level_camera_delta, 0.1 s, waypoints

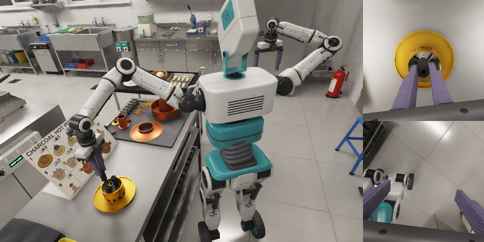R 466 530 1244, 0 100 0, 98 0 21, 128. L -418 698 665, 0 100 0, 25 0 97, 22. Base. Camera 859, -5 57 82, 100 8 0

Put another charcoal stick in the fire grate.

R499500500 L500528500500500500478 B500500500
